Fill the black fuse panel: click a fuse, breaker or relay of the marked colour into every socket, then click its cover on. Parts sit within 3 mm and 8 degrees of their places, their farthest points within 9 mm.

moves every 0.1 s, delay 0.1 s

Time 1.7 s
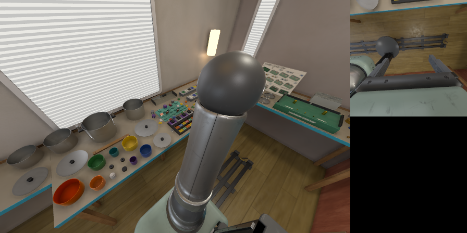C544 R560614365500600500577500564111e521525289

hold
B500498500
B500491500
B500482500
B500473500
B500465500
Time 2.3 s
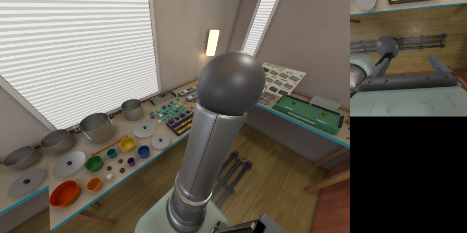C544 R560614365500600500577500564111e522525289

B499457500
B499451500
B500445500
B500441500
B499437499
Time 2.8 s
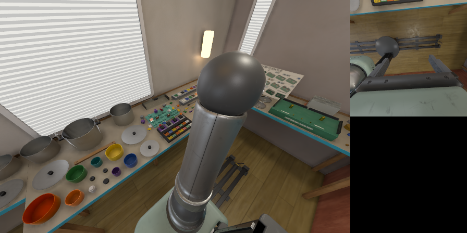C544 R560614365500600500577500564111e522525289

B499434499
B500432500
B500432500
B500433500
B499435500
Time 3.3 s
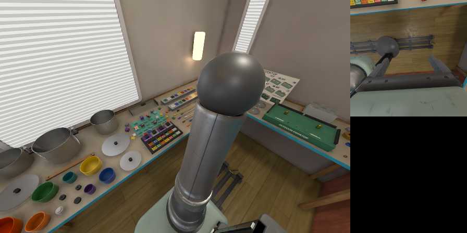C544 R560614365500600500577500564111e521525289

B499439500
B500443500
B500448500
B500454500
B500460500
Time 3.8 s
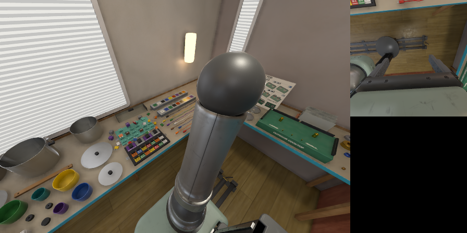C544 R560614365500600500577500564111e521525289

B500468500
B499477499
B499486499
B501494500
hold
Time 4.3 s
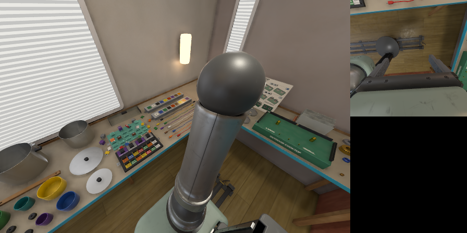C544 R560614365500600500577500564111e521525289

hold
hold
hold
R489504505501504499460
R476509511503508497460
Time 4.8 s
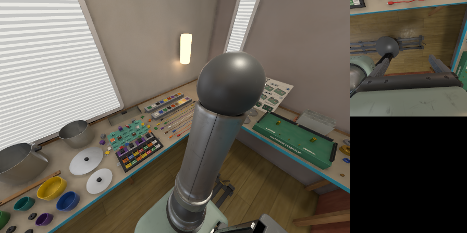C544 R558615366500600501579499562101e521525290

R462514518505512496460
R453517522507516496468
R448518525508518495500
R446519526508519495500
R445519526509519497500
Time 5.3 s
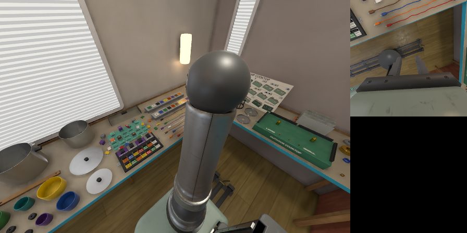C544 R533624378511599511593485535039e516525292

R445519526510519497500
R445519526510519497500
R445519526510518498500
R445518526511518499500
R445519525512519499500
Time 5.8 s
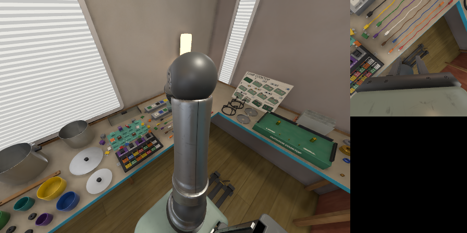C544 R502635393523594524597477498039e506529306

R447524525513519499500
R450530524513518500500
R455538521513518501500e459526529
R461545518514518501500e454531527
R466550516514517501500e449537523
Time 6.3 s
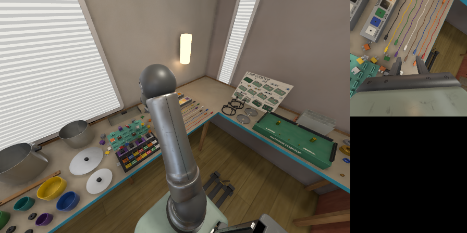C544 R475654406534587536590482459039e483543322

R469553514514516501500e447542519
R473552514514516502500
R476549513513514502500
R481538509511511502500
R487526506508507502500
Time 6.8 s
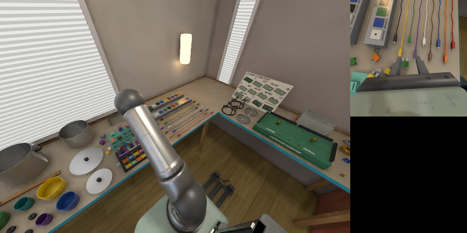C544 R461680412543578545575497434039e457567329

R494513504504504501500
hold
hold
hold
hold
R502510499500499500500
